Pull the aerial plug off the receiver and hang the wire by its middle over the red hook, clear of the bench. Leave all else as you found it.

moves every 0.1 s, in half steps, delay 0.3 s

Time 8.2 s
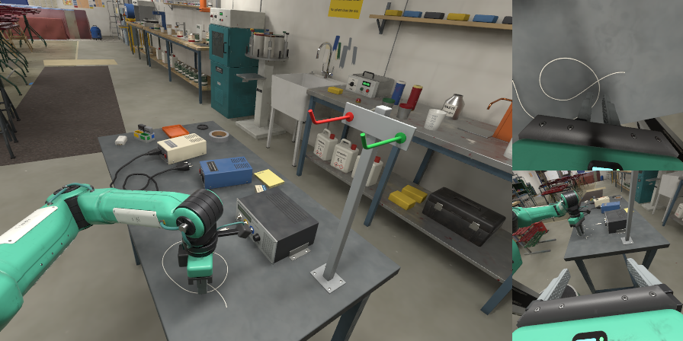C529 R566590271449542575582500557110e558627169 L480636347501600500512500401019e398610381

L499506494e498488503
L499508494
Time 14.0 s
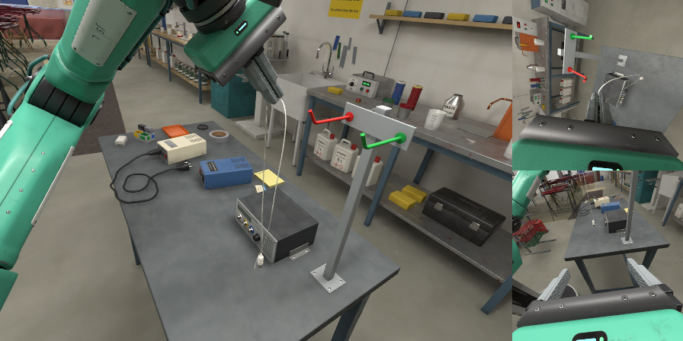C529 R567590270449542575582500557110e558627169 L511524345556575536437567460001e418537370

hold
hold
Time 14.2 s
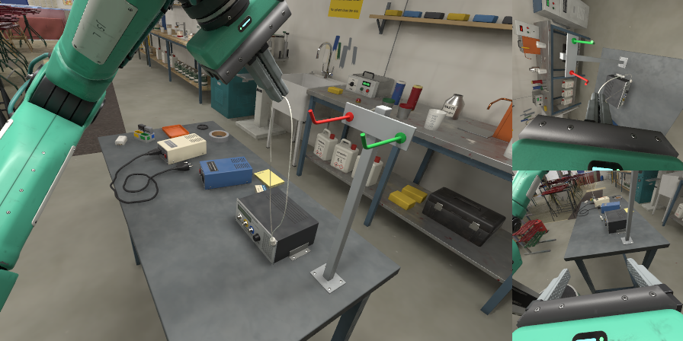C529 R566590270449542575582500557110e558627169 L511524345556574536437567460001e418536370

hold
hold
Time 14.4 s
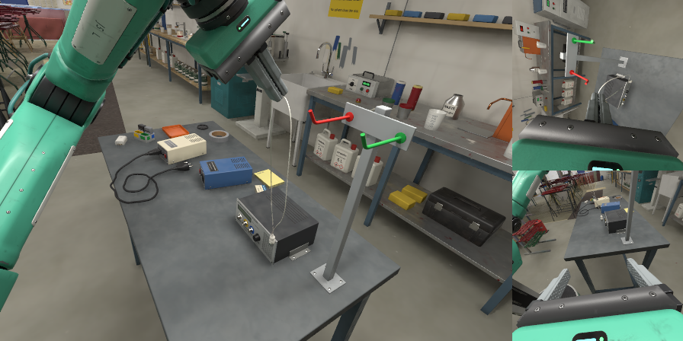C529 R566590271449542575582500557110e558627169 L511524345557574536437567460001e418537370

hold
hold
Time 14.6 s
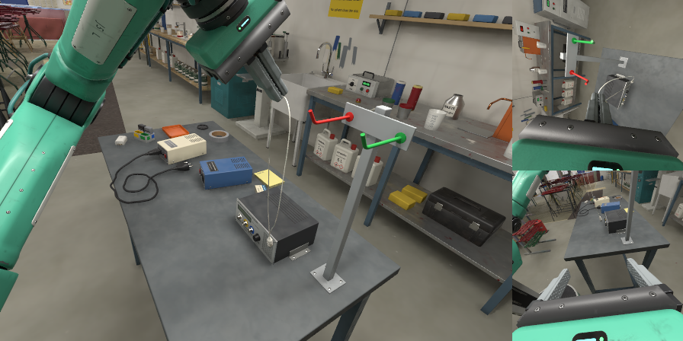C529 R566590270449542575582500557110e558627169 L511524345557574536437567460001e418537370

hold
hold
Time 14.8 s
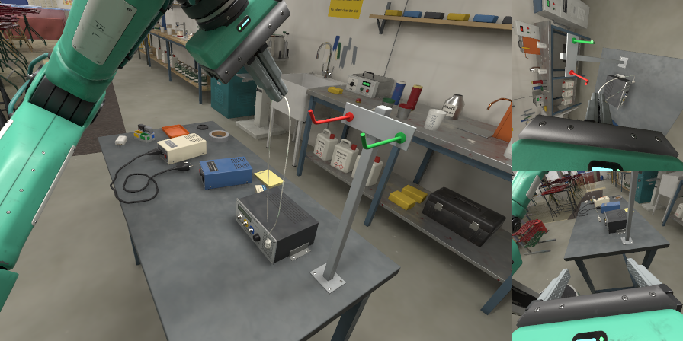C529 R566590270449542575582500557110e558627169 L511524345557574536437567460001e418537370

hold
hold
